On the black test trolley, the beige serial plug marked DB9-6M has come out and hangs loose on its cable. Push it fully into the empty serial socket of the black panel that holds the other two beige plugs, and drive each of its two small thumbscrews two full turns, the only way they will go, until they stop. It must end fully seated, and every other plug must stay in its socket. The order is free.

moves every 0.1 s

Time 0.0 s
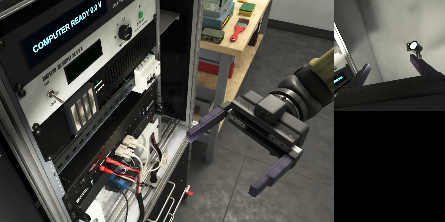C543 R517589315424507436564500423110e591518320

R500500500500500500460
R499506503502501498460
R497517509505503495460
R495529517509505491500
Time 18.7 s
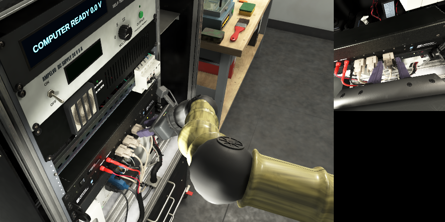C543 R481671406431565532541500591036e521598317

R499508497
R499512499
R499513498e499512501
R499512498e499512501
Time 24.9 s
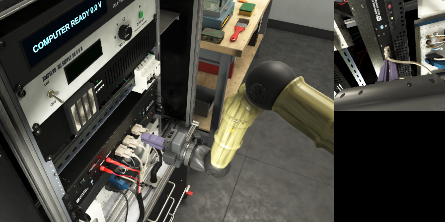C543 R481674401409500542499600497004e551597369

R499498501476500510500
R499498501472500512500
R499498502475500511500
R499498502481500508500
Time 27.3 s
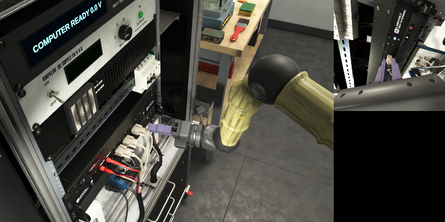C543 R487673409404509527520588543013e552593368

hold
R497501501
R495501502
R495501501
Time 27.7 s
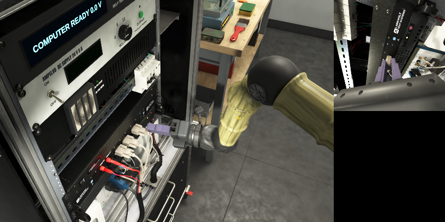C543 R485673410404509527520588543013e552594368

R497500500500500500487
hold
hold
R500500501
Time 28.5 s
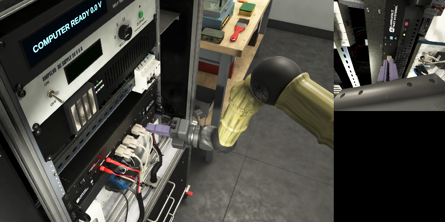C543 R485673410403505525512596526004e554595371

R500502501470501513500
R500502501468501513500
R500502501469500513500
R500501501472500512500
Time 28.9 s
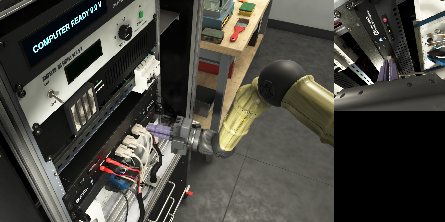C543 R485674410403496525491597479004e560601376

R500501501478500509500
R500501501488500505500
R500500501496500502510
hold
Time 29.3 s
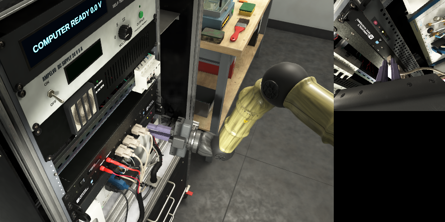C543 R485674410404493526484592465009e563604378

hold
hold
R501499499
R504500499
R507500498500500500510
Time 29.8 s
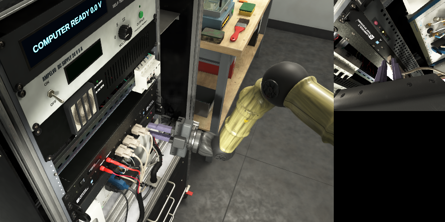C543 R485675410404494526484592465014e564604378

R509500498
R508499499
R505500500
hold
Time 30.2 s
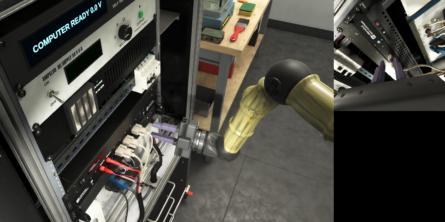C543 R489674409404493526484592465024e565603379

hold
hold
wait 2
R508497498504500498526
R517493497508500496540
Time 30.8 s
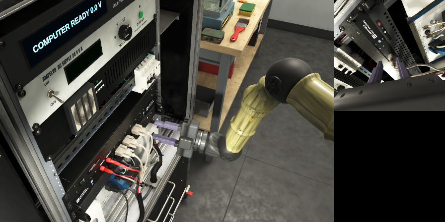C543 R491674409404495526486594468047e565602379

R526490496513500495533
R530489495515500494500e502479498
R528490495514500494500e501480497
R522491496512500495500
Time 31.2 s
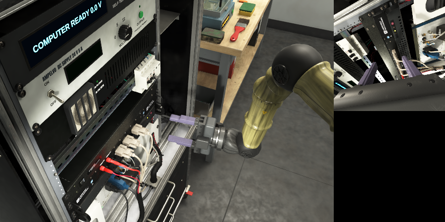C543 R503669407403498525495599488069e567593379

R513495498507500497500
R504498500
hold
hold
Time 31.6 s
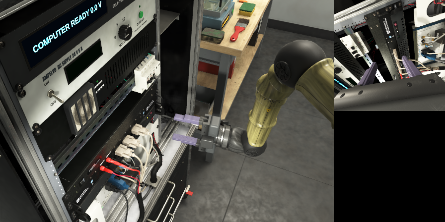C543 R505669406403499525497600492069e567591379

hold
hold
hold
hold
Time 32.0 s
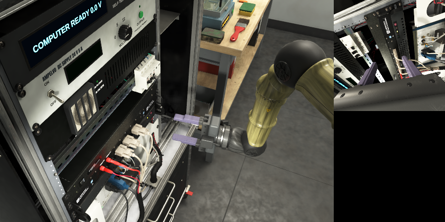C543 R505669406403499525497600492069e567591379

hold
hold
hold
hold
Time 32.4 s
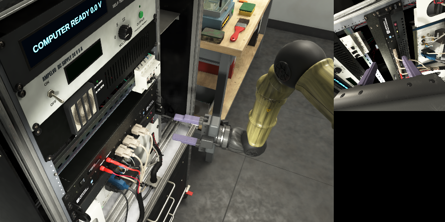C543 R505669406403499525497600492069e567591379

done
